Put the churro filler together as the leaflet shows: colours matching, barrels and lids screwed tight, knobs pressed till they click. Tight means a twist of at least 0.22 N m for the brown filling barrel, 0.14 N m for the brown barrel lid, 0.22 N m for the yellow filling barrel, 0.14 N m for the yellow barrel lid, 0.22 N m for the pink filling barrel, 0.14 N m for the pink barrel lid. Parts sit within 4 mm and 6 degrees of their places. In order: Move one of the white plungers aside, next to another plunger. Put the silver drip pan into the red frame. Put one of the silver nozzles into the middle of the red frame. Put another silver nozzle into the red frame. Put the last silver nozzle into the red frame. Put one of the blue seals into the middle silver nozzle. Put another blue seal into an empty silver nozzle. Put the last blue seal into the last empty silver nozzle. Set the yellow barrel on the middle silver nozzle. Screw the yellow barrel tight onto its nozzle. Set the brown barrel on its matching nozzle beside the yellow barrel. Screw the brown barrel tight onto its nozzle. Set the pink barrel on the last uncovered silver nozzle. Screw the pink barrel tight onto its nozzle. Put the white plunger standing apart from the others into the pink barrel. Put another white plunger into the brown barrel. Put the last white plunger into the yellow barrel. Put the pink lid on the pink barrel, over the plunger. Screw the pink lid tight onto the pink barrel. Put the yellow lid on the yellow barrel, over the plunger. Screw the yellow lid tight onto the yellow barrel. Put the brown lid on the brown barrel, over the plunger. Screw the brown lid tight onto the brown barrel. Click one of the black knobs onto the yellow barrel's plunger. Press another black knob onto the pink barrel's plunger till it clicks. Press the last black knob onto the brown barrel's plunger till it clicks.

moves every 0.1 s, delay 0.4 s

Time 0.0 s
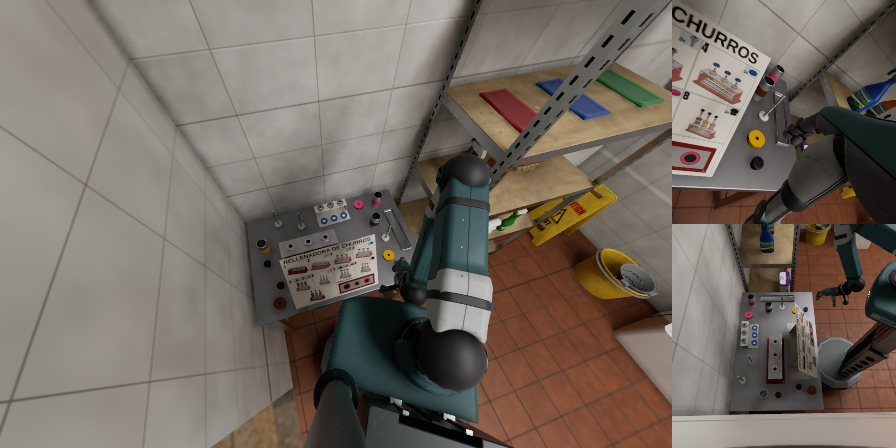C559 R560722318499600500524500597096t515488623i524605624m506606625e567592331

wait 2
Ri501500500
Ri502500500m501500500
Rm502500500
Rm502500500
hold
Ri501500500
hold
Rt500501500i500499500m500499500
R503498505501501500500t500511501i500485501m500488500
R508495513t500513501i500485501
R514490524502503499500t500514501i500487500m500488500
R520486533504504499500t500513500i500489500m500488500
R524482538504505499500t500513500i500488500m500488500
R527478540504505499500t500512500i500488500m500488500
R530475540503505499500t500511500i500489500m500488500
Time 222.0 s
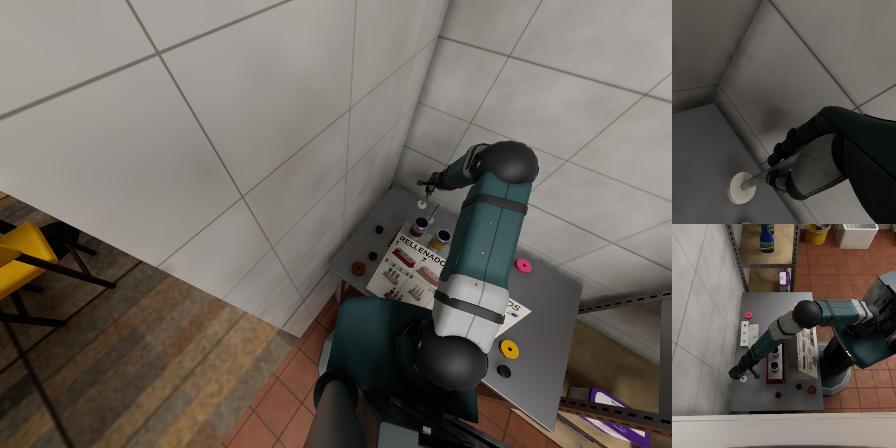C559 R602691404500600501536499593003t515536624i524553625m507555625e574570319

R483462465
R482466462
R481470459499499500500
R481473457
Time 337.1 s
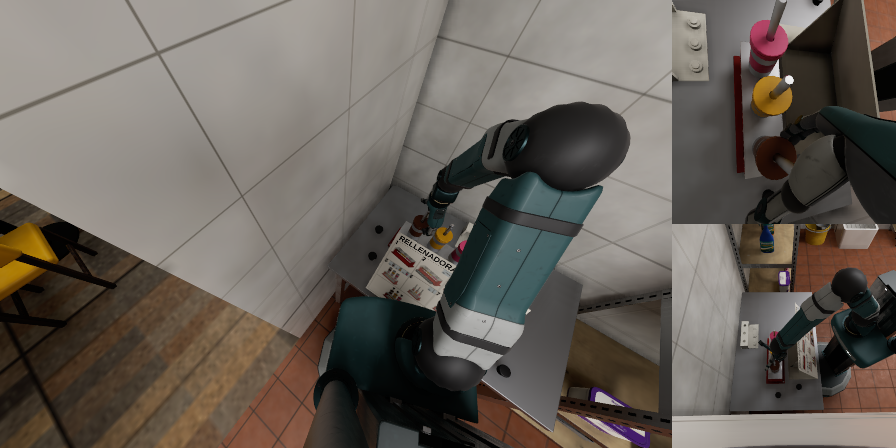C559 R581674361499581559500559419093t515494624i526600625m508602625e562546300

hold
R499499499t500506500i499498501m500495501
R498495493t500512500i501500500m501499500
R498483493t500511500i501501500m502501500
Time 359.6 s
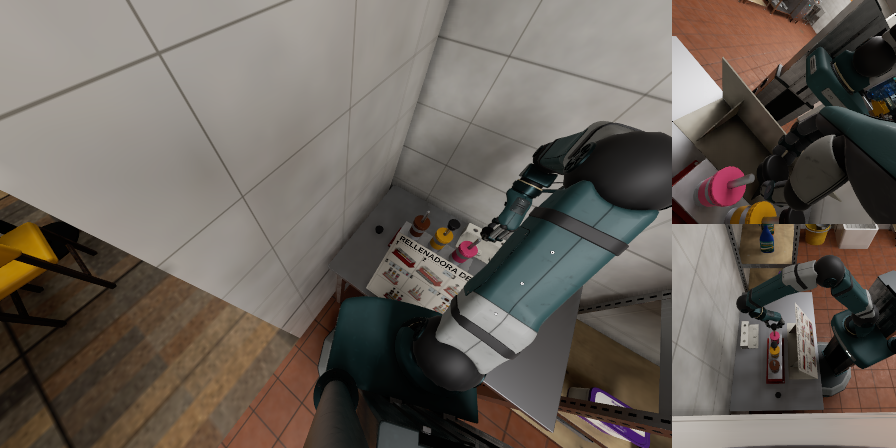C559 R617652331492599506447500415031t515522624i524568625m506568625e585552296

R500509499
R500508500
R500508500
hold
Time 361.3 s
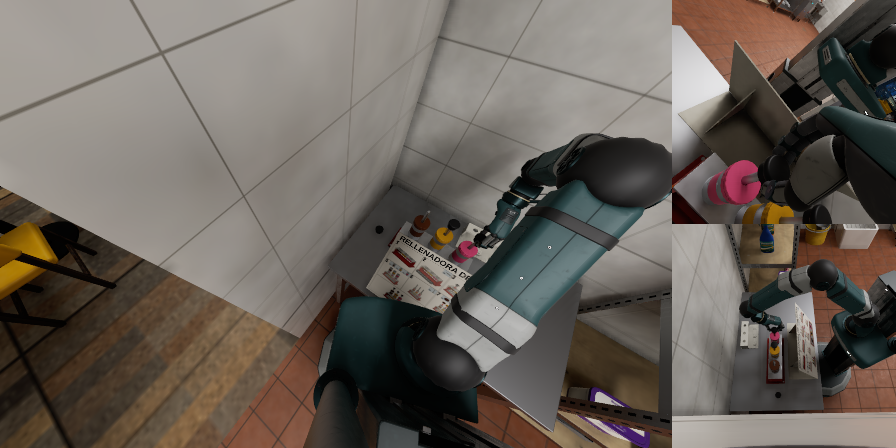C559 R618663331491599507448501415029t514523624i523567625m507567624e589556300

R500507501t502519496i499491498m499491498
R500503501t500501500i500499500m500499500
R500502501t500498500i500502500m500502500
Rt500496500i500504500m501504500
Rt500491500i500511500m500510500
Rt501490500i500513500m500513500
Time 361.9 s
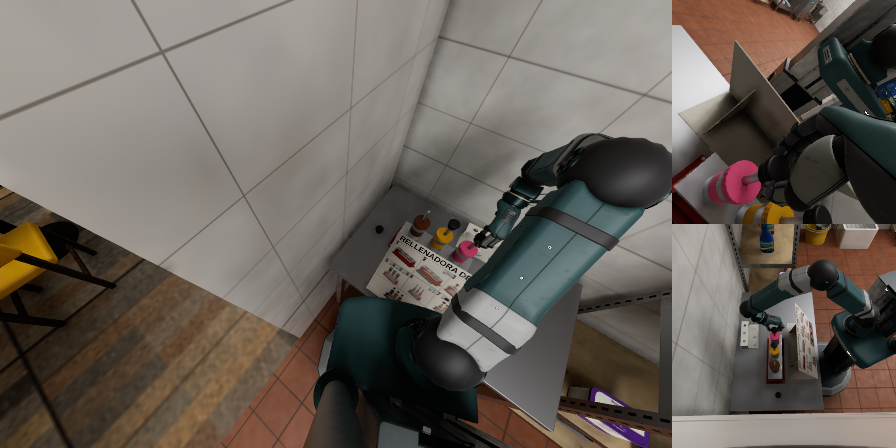C559 R618662331492599507448501415030t514522624i523567625m506567624e589556300

Rt501495500i500509500m500509500
Ri500503500m500503500
Rm500500501
R500494500i500501500m500501500
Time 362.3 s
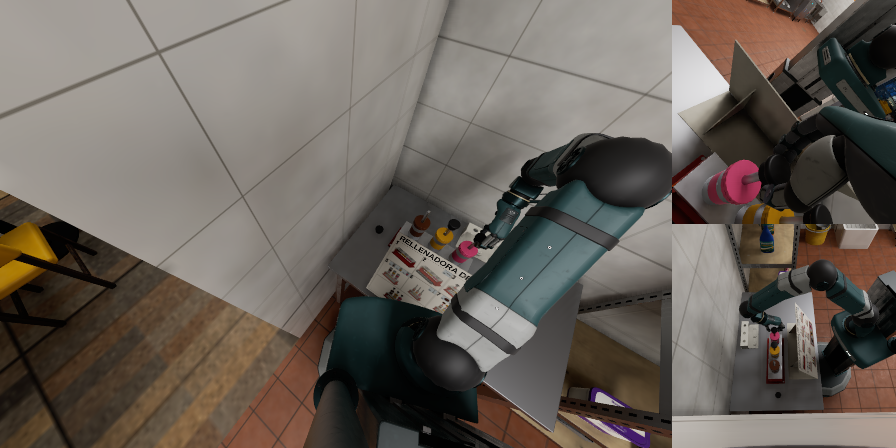C559 R617663331491599506448501415045t514515624i523575625m507575625e588556299

R500485500m500501500
R498475503500499500500
R493467509500497500500
R485472521501494499500
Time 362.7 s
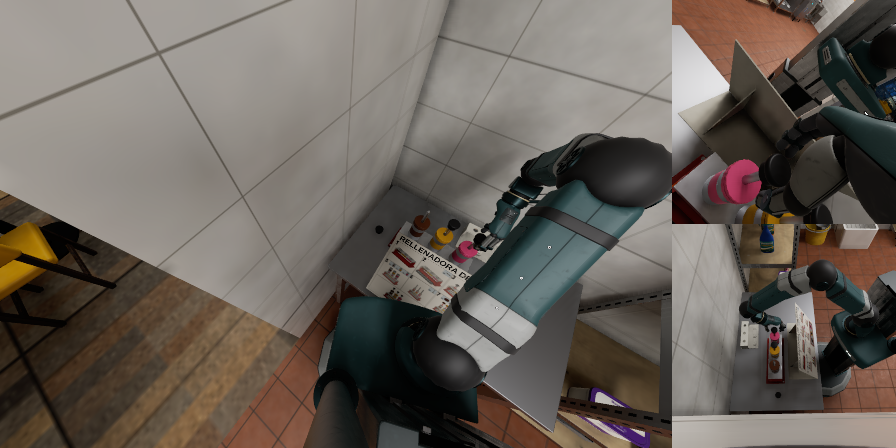C559 R617662331491599506448501415054t515512624i523581625m506581625e588556299

R476484534502490498500
R470495542502487498500
R467499542502487499500
R464500538503487499500
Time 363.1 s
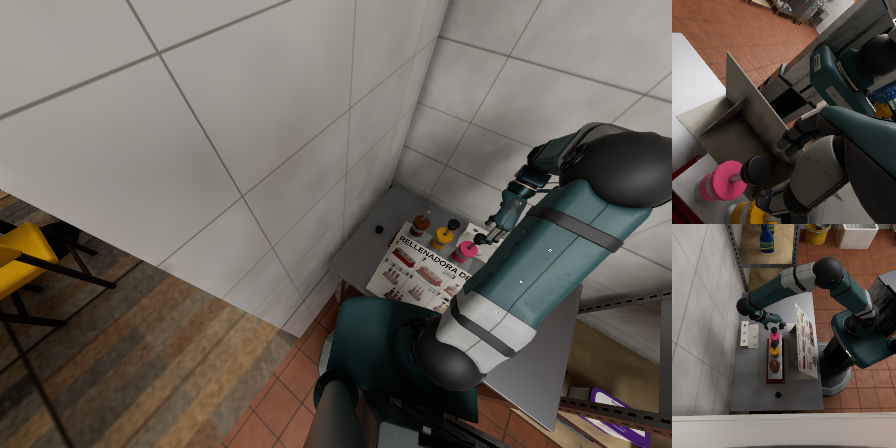C559 R614651335492599507452502413055t515512624i524581625m507582625e583552298

R461500533504487499500
R456500525504487499500
R453501517504487499500
R453507512504487499500
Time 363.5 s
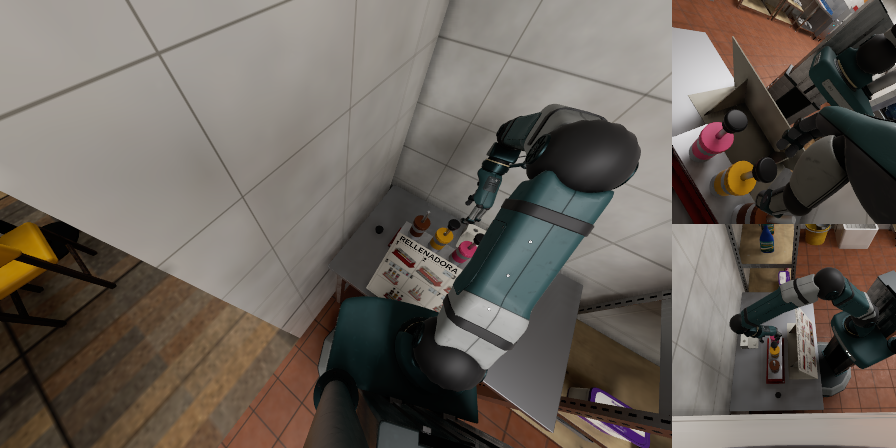C559 R600649352493599508468505405055t515512624i524582625m507582625e575554305

R456515510503488500500
R464526509503490500500
R472535509502492500500
R479539508502494500500
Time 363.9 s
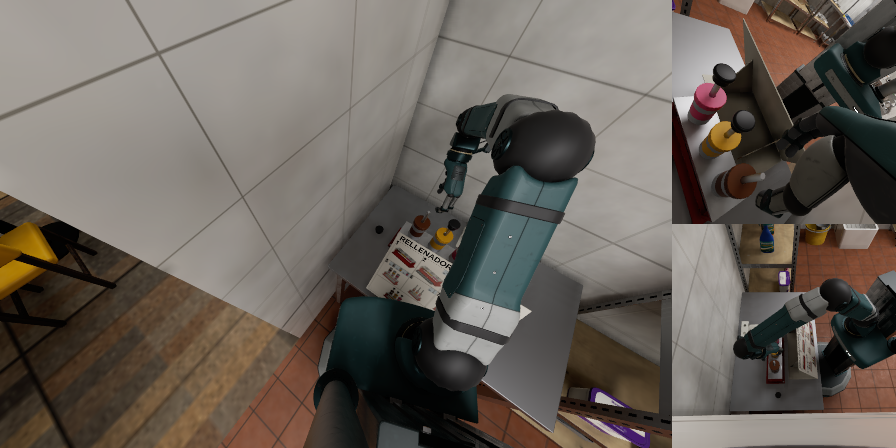C559 R580650361493599512487511401055t515512624i524582625m507582625e564553308

R484541508502495500500
R488542508502496500500
R489543508502497500500
R489542508501497500500
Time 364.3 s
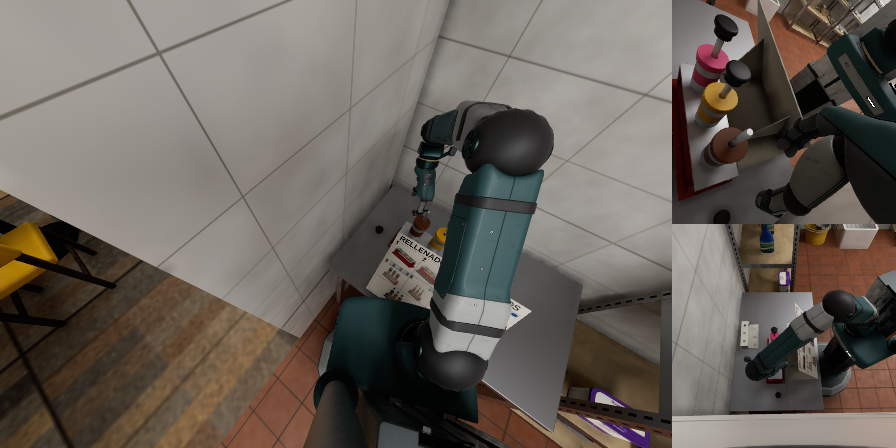C559 R568661365492599514499513401055t515512624i524582625m507582625e558555312

R489542507501497500500
R489542508502497500500
R489542507502497500500
R489542508502497500500
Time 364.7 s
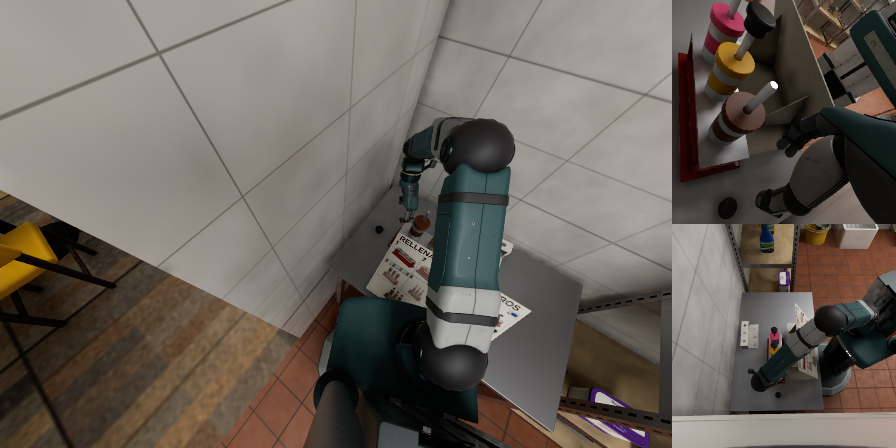C559 R561681369491598515505515401055t515512624i524582625m507582625e555567322

R489543508501497500500
R489542508501497500500
R489541507502497500500
R490535506
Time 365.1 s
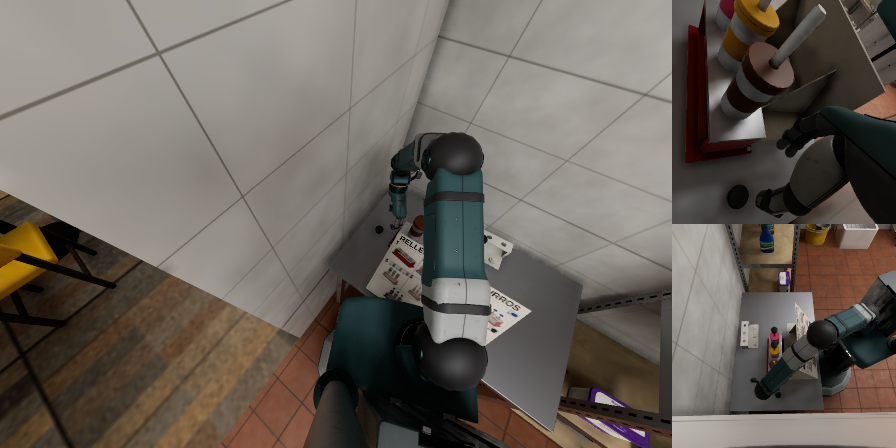C559 R556699372491598516509517402055t515512624i524582625m507582625e552579329

R493527505501498500500
R496516503
R498507501
R500501500501500500500
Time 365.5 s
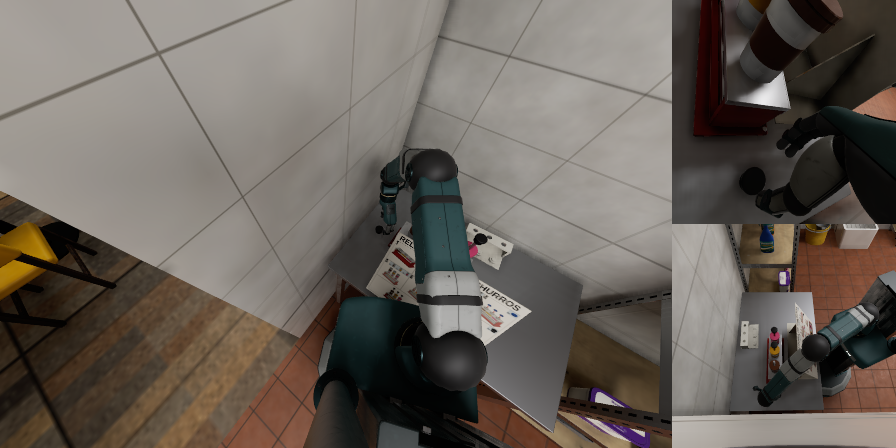C559 R552714375490598517513518402055t515512624i524582625m507582625e550590333

hold
hold
R501505501
R501512503
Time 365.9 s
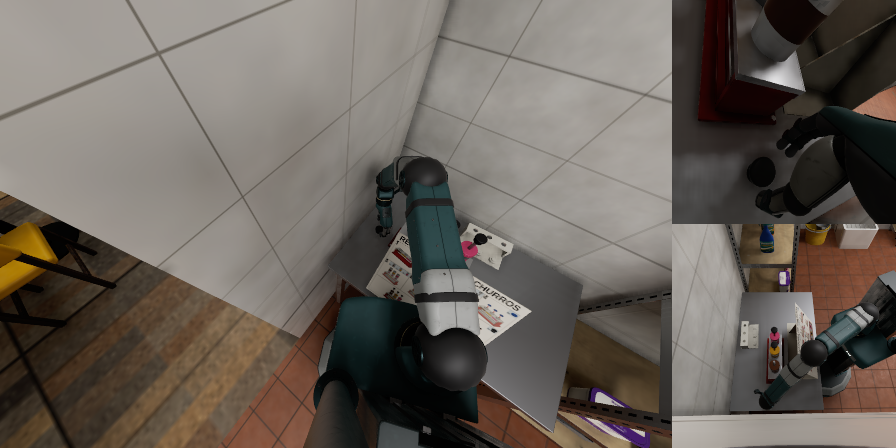C559 R550720376490598517514519403055t515512624i524582625m507582625e548597335

R501517503
R500519501
R500514500
R500507500
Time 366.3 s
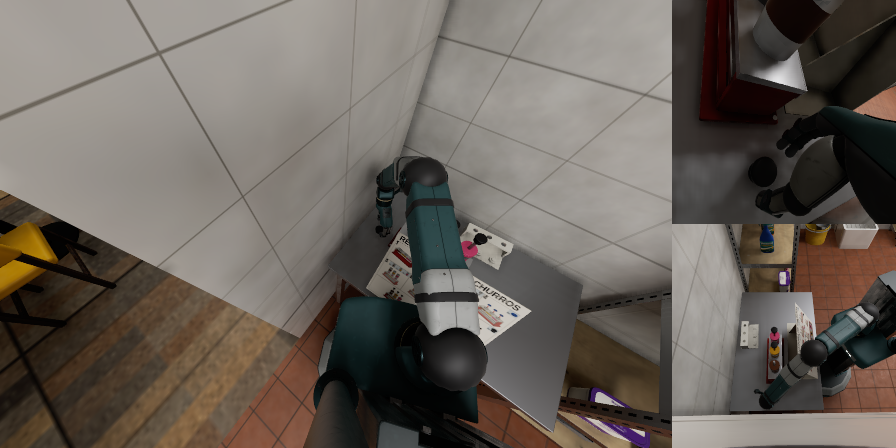C559 R551721376490598518514519403055t515512624i524582625m507582625e548597335

hold
hold
Rt500502500i500499500m500499500
Rt500505500i500495500m500495500
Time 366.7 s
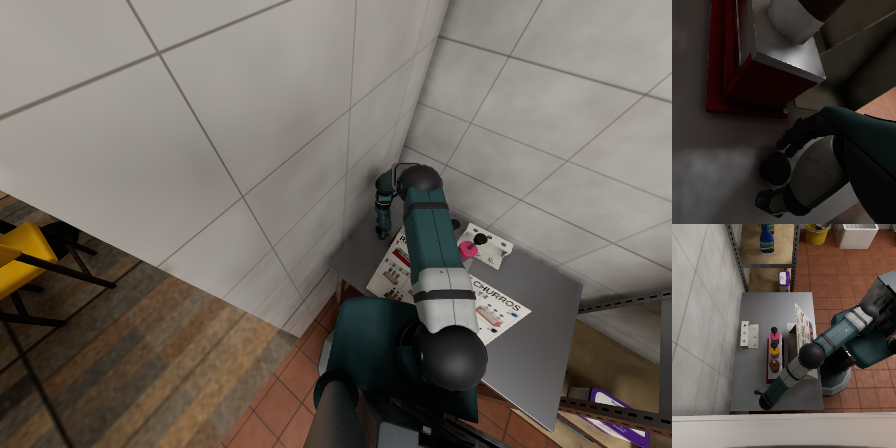C559 R551728377490598518514519403055t515512624i524582625m507582625e548604336

Rt500505500
Rt500505500i500495500m500495500
Rt500504500i500495500m500496500
Rt500504500m500496500
Rt500504500i500496500m500496500
Rt500504500i500496500m500496500
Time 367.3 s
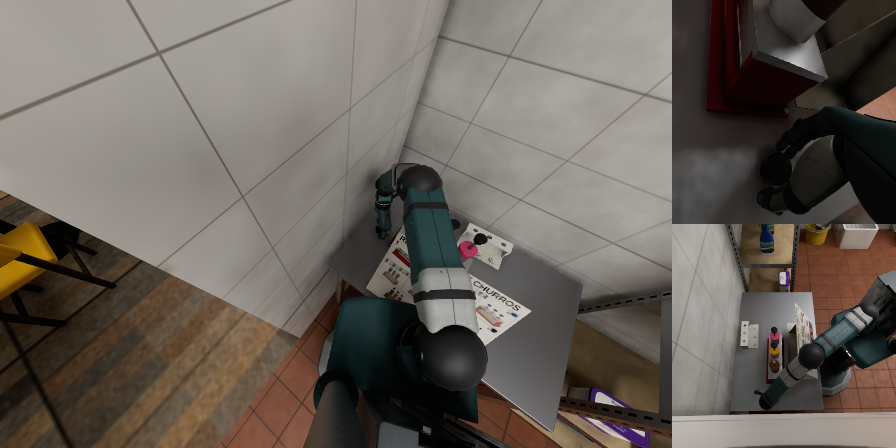C559 R551728377490598518514519403047t515516624i524578625m506578625e548604336

Rt500504500i500496500m500496500
Rt500504500i500496500m500496500
Rt500499500i500496500m500501500
Rt500504499i500499500m500499500
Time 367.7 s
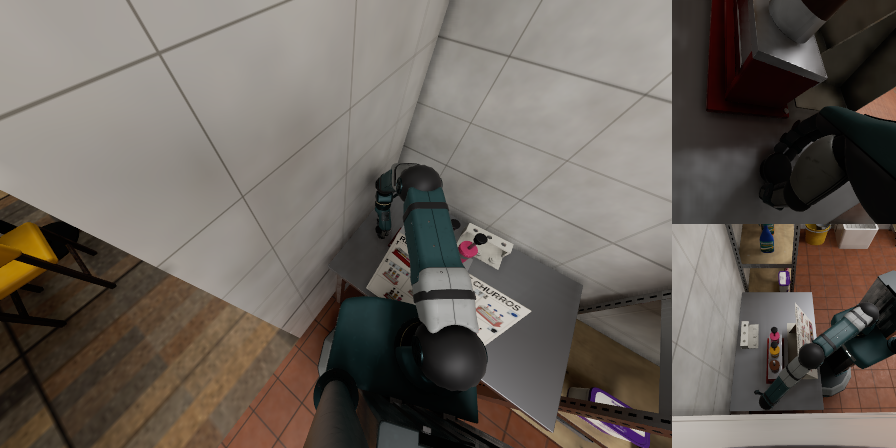C559 R551728377490598518514519403037t515521624i523572625m506572625e548604336

Rt501511498i500497499m500496499
Rt501517496i499495498m500493498
Ri499494498
R500494500t501516497i499493499m499492498
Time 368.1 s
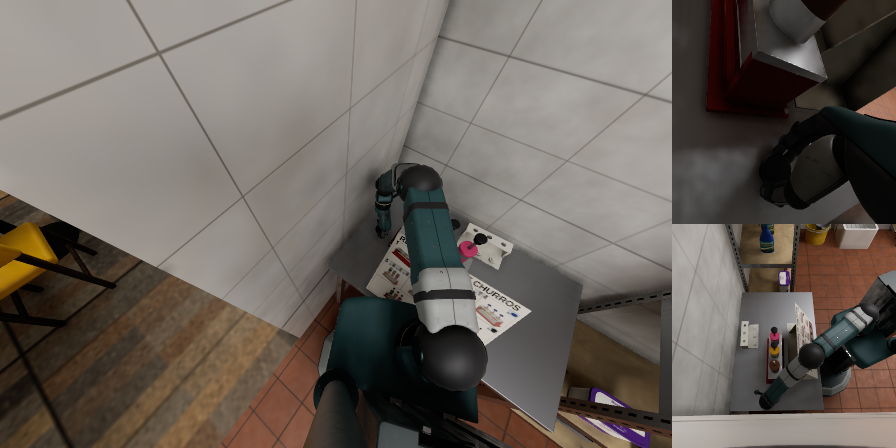C559 R551728377490598518514519403034t515521625i524569625m506571625e548604336

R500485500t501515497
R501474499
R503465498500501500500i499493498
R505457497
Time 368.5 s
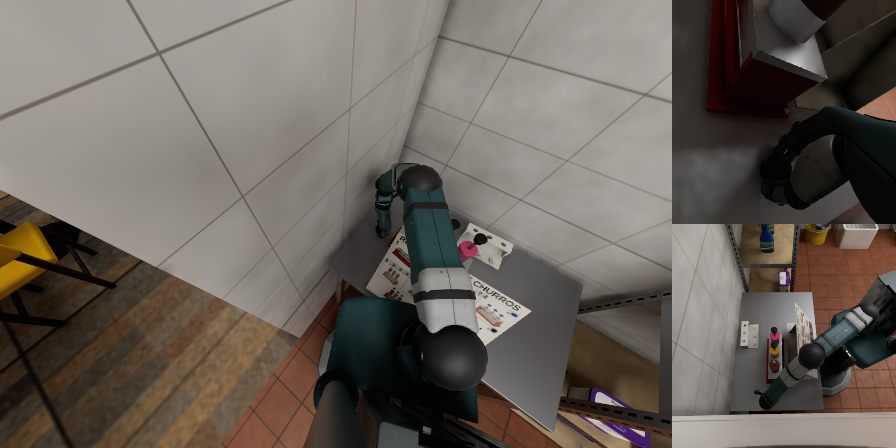C559 R551728377490598518514519403030t515524624i524569625m507570625e548604336

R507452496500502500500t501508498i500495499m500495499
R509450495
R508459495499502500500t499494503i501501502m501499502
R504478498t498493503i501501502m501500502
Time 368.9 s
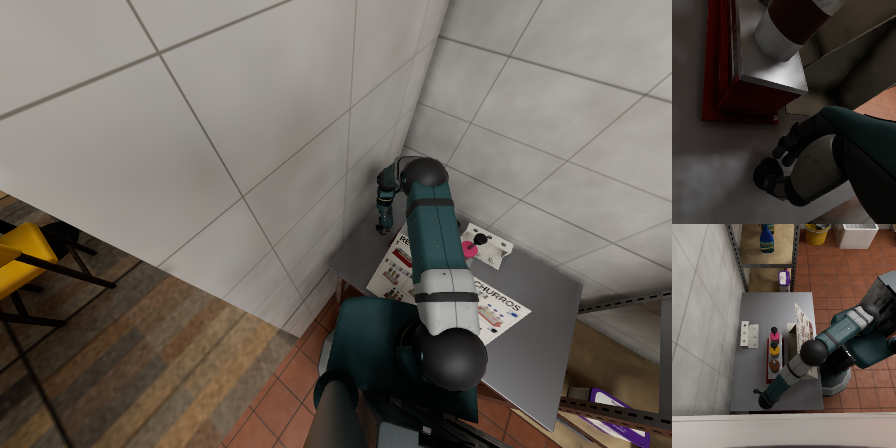C559 R551716376490598518513519403012t516536622i523563624m506563624e549591333

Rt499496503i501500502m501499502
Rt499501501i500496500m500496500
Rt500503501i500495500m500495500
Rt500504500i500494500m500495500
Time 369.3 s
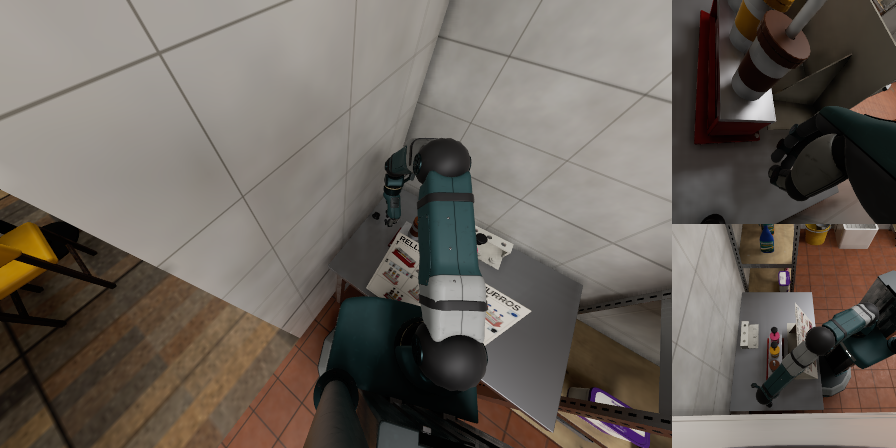C559 R555698374490598519511520402008t516538622i523561625m506560624e551579329

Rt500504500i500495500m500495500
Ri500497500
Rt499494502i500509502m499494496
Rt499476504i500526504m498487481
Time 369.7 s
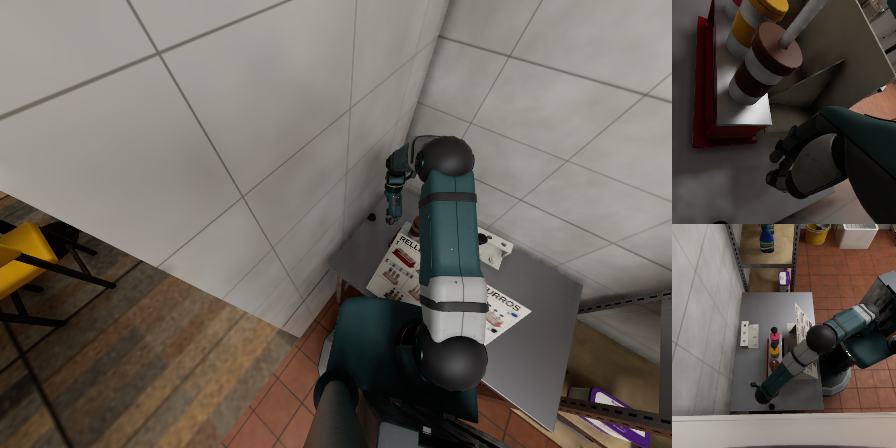C559 R554698375490598518511519402005t515537624i524557625m507556625e551579329

Rt500464502i495540501m499487463
Rt502465499i493534498m500495461
Rt501474497i495523496m501502473
Rt500481496i495514496
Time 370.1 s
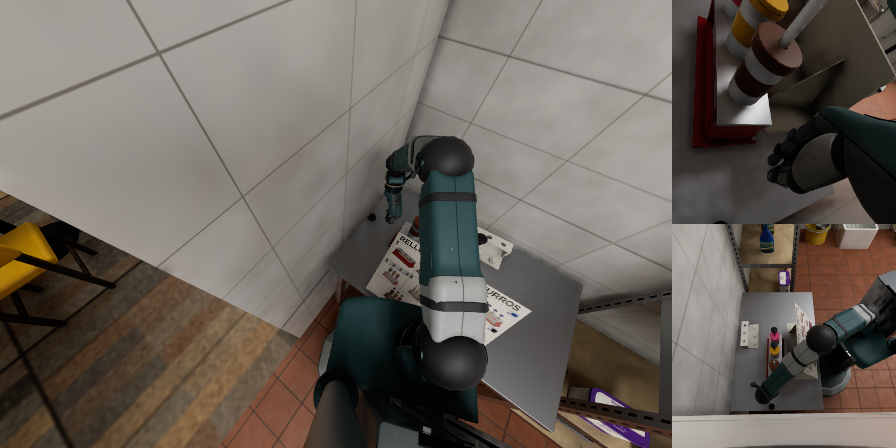C559 R554698374490598518511519402000t515539625i524556626m506551624e551579329

hold
Rm501502497
Rt500497499m501502497
R500499500501498501500t500509501i500491501
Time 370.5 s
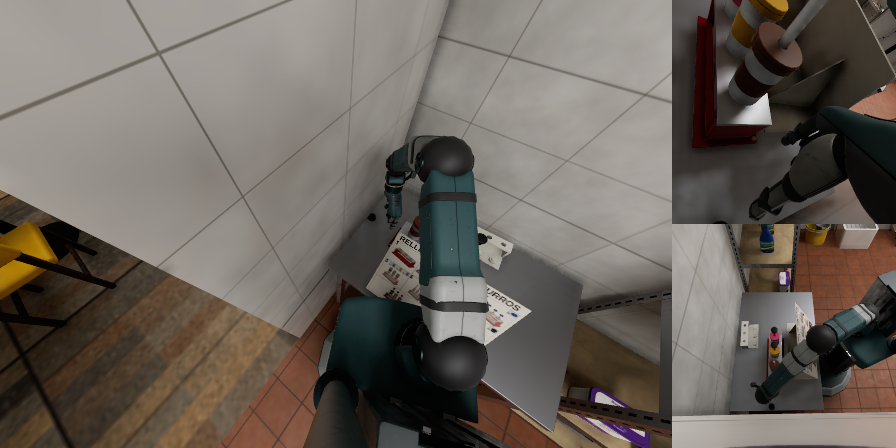C559 R554698374490598518511519402055t516499626i518597627m505540581e551579329

R500497502505492504500t500516501i500487501
R499494504509485507500i500489501
R499490506513476509500t500511500i500494499
R498488508517469510500t500512500i500493499
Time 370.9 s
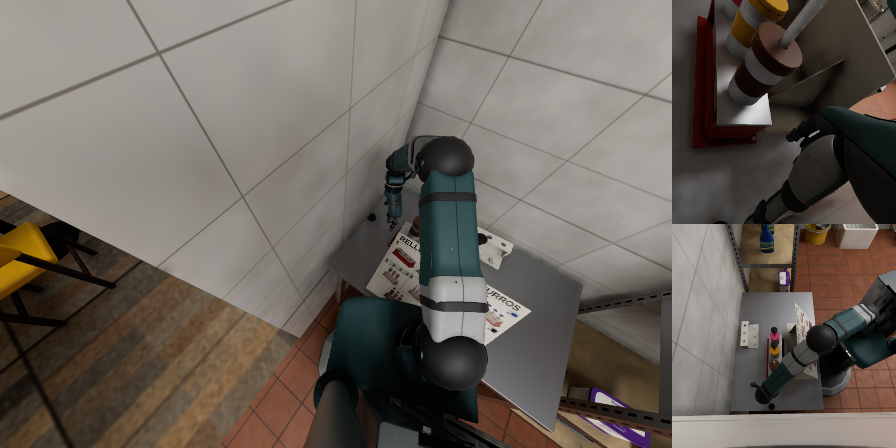C559 R554698374490598518511519402070t515488623i515604624m506543575e551579329

R498488508519465509500t500513500i500491499
R497490505520463507500t500505500i500490500
R497493501520462504500t500503500i500495500
R496495496520461501500t500502500i500495500
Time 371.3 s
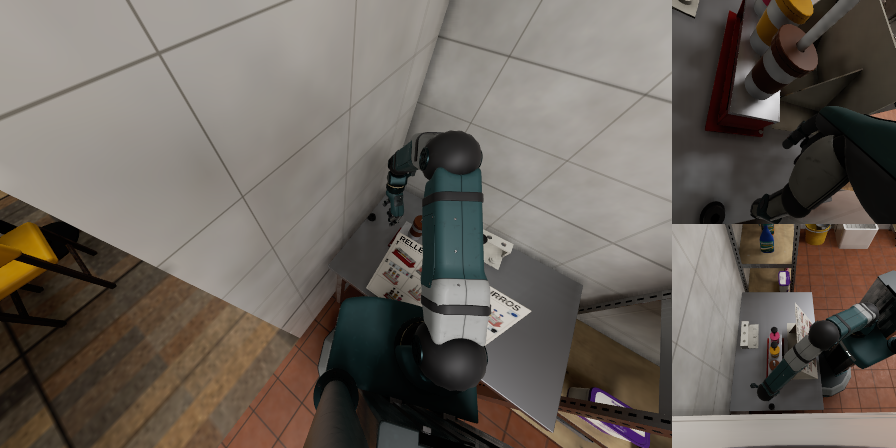C559 R554695376477594526528532409047t515505624i515590626m507543574e551573326

R496498491519461498500
R495499490519461495500t500499500i500498500
R495500492519461493500t500504499i500494499m500500499
R495499498518461490500t500501500i500499500m499500500
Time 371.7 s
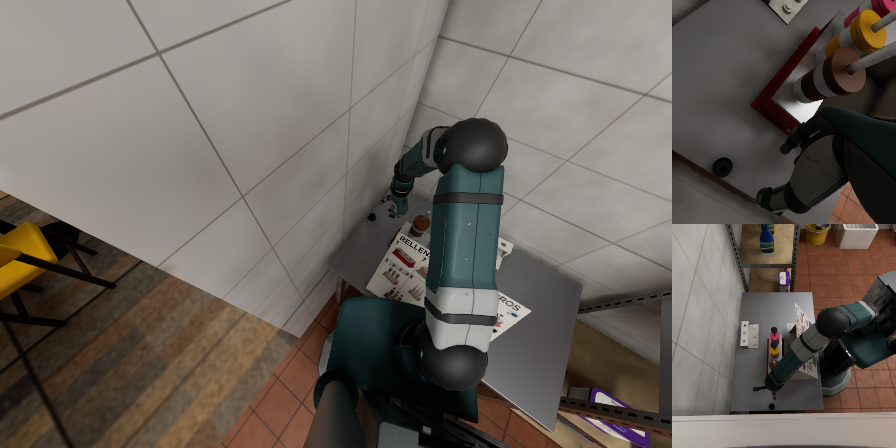C559 R551691379452582532562557446032t515514625i515580626m507543574e553563319

R494499509518462488500t500506499i500494499m500500499
R493499520518463485500t500500501i500502500m500500501
R493500528518464483500t500499500
R493502532517465481500
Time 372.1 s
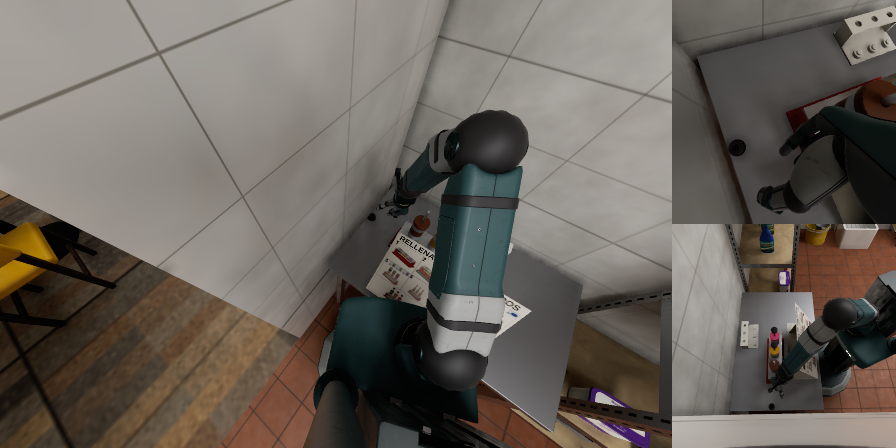C559 R549690375441578521581558512027t515517624i515574625m507543574e553556313

R492510532517467480500t500499500
R492520530515472481500
R494535521511481486500
R497545512507489492500
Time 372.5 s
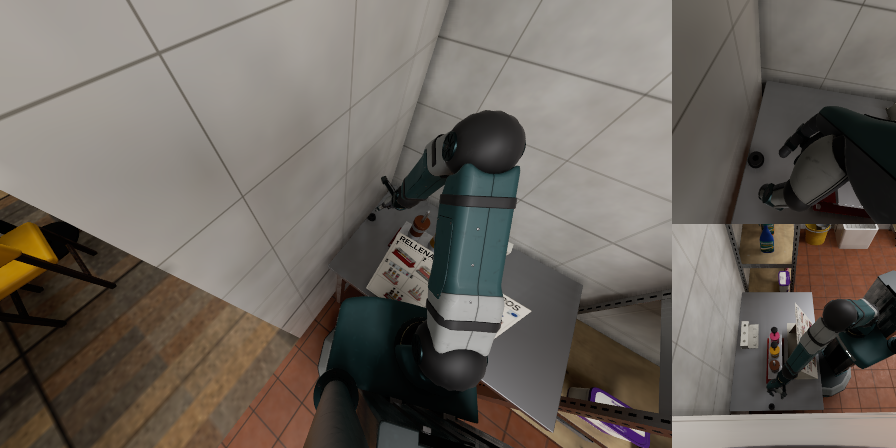C559 R547690382449585513572535560026t515518624i515575625m506543574e552558315

R498549505
R499546502501499499500
R500537500
R500525500501500500500
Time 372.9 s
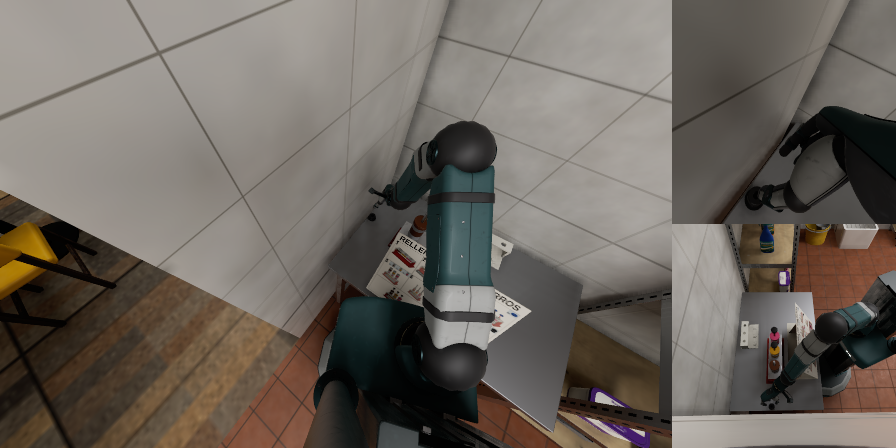C559 R545698393467593513547504588027t515517624i515576625m506543575e551569323

R500512499
R500504499
hold
R501500500
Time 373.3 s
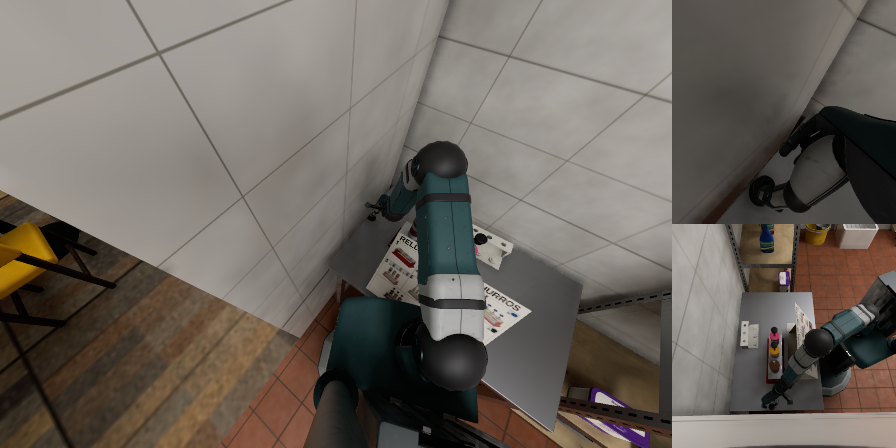C559 R545718394469594514544500590027t515517624i515576625m506543575e551587332

hold
Rt500502500i500499501
R499504499t500504499i500498500m500500499
R498510498t500501500i500499500
R498514498
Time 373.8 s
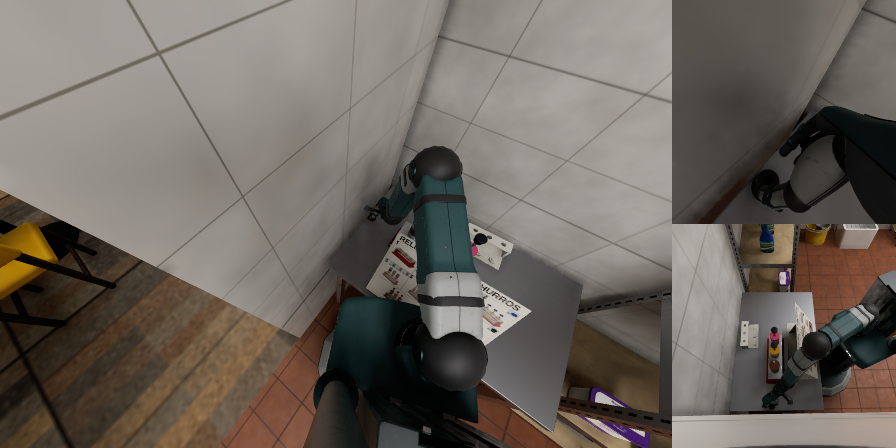C559 R545720394469594515544500590027t515517624i515576625m506543575e551588332

R499515499
R500514500
R500513500
R500509500
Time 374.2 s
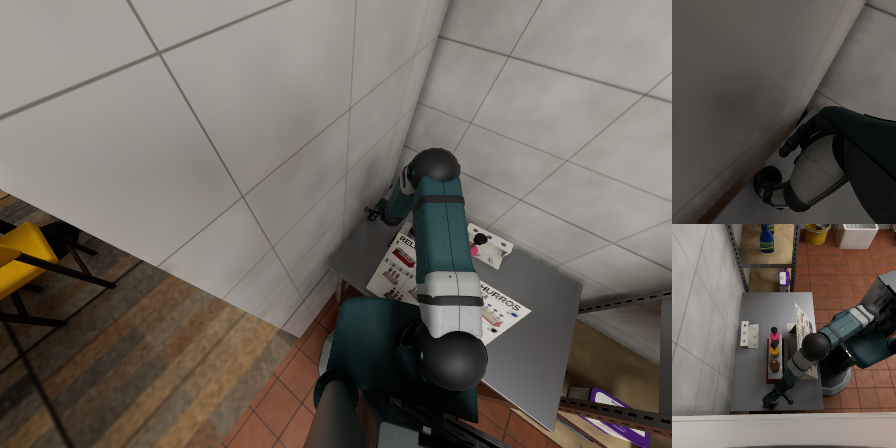C559 R544722394469594515544500590024t515520624i515574625m506543574e550589333

hold
hold
Rt500502500i500498500
Rt500505500i500496500
